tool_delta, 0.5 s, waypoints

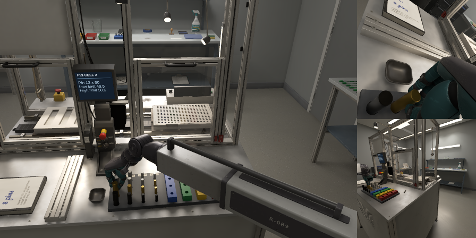R -220 754 836, 0 100 0, -91 1 41, 9, tips 15 34 122, 24 64 123, 6 53 121, -8 30 73, -17 31 64. Base. Camera 1718, 1 49 87, 100 -2 0

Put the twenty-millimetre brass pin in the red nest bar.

R477455427500500496491t502510496i499492498m499496499r500498493l501500494 B500500500
